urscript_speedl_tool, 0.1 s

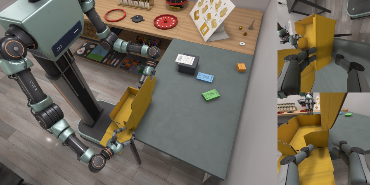R -162 903 389, 55 33 77, 82 -1 -58, 48, tips 0 -36 146, 12 30 147, -12 30 147. L -70 881 662, -35 65 -67, 31 76 57, 38, tips 0 28 145, 12 -27 146, -12 -27 147. Base. Camera 1764, -9 81 58, 99 11 0

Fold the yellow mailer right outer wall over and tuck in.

speedl(in_tool([-0.020, -0.151, -0.135, 0.00, 0.00, 0.00]), a=5) # right
rq_move(160) # right
set_thumb([0.000, 0.000, 0.000]) # right
set_index([0.000, 0.000, 0.000]) # right
set_middle([0.000, 0.000, 0.000]) # right
speedl(in_tool([0.000, 0.000, 0.000, 0.00, 0.00, 0.00]), a=5) # left
rq_move(208) # left
set_thumb([0.000, 0.000, 0.000]) # left
set_index([0.000, 0.000, 0.000]) # left
set_middle([0.000, 0.000, 0.000]) # left
set_base([0.000, 0.000, 0.00])
